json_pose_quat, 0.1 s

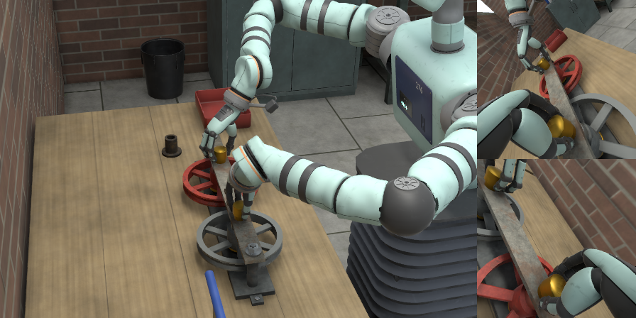R 516 -109 112, 0 0 -100, 94 35 0, 25, tips 12 21 104, 18 59 106, 3 58 105. L 517 112 112, 0 1 -100, -20 98 1, 24, tips 13 -21 104, 18 -59 105, 3 -57 105. Base. Camera 767 1247 970, -18 -83 -53, -98 21 0
{"right": {"position": [0.516, -0.109, 0.112], "rotation": [0.003, -0.570, -0.822, 0.000], "gripper": 0.025, "thumb": [0.012, 0.021, 0.104], "index": [0.018, 0.059, 0.106], "middle": [0.003, 0.058, 0.105]}, "left": {"position": [0.517, 0.112, 0.112], "rotation": [0.002, -0.099, 0.995, 0.005], "gripper": 0.024, "thumb": [0.013, -0.021, 0.104], "index": [0.018, -0.059, 0.105], "middle": [0.003, -0.057, 0.105]}, "base": [0.000, 0.000, 0.000]}

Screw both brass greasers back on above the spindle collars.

{"right": {"position": [0.517, -0.108, 0.112], "rotation": [0.000, -0.740, -0.672, 0.002], "gripper": 0.009, "thumb": [0.016, 0.046, 0.095], "index": [0.017, 0.039, 0.099], "middle": [0.003, 0.048, 0.102]}, "left": {"position": [0.517, 0.113, 0.112], "rotation": [-0.003, 0.128, 0.992, 0.002], "gripper": 0.008, "thumb": [0.014, -0.049, 0.093], "index": [0.017, -0.036, 0.097], "middle": [0.004, -0.046, 0.101]}}
